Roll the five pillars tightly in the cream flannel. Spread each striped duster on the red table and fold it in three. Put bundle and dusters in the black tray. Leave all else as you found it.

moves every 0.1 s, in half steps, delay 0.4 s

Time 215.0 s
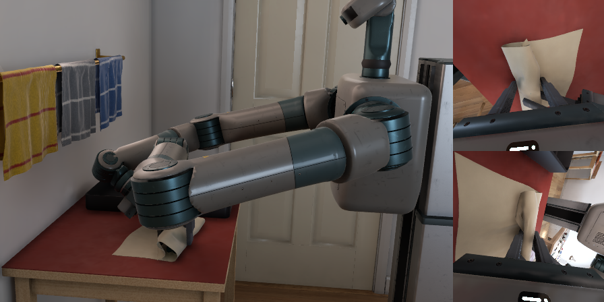C513 R477628566579557476557418493027e491573633 L472631558502594535402494521066e479564450

hold
R503496500500500500506 L500498500500500500497
hold
R506492499500500500510 L500498500500500500497
R507496501
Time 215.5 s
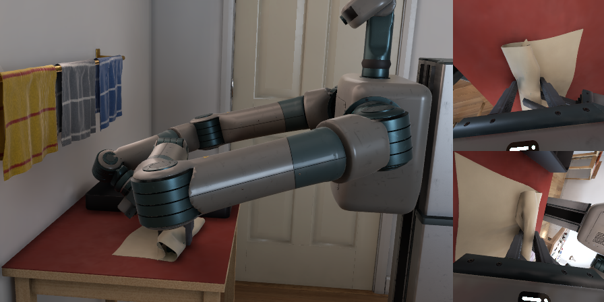C513 R477628566579557476557418493027e491573633 L472631558502594535402494520062e479564450

R504496501
R502494501
R498492503 L502498501500500500497
R491488505 L502498501500500500496
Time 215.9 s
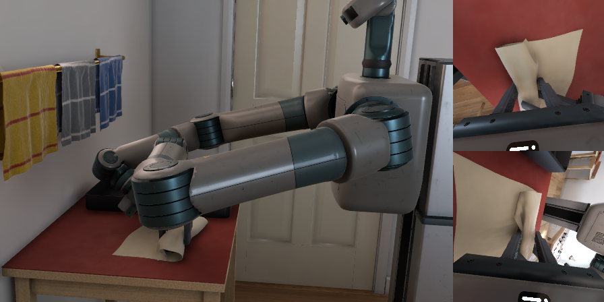C513 R477627566579557476557418493037e491573633 L472631558502594535402494521056e479564450

R485484506 L500498500500500500497
R482482507
R482482507 L500500500499500502497
R482482507
